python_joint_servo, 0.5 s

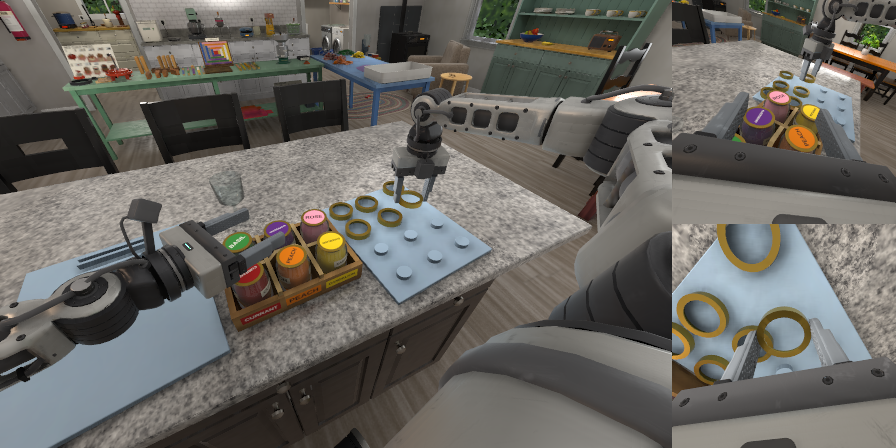R joints 94 77 -102 83 -88 83 -143, 425 -496 57, 0 -1 -100, -50 -87 0, 59. L joints 75 30 -96 108 -27 -5 -80, 431 -122 146, 26 -96 -14, -97 -26 0, 81. Torso joints 354. Base. Head -35 42. Camera 109 -48 425, 61 -43 -66, -58 -82 0
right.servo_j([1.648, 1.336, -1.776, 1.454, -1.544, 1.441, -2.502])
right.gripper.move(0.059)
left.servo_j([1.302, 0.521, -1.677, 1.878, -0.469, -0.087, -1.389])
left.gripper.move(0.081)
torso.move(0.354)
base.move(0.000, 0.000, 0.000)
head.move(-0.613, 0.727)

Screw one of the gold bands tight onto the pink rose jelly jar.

right.servo_j([1.743, 1.221, -1.786, 1.651, -1.519, 1.512, -2.553])
right.gripper.move(0.046)
left.servo_j([1.279, 0.491, -1.670, 1.844, -0.479, -0.086, -1.396])
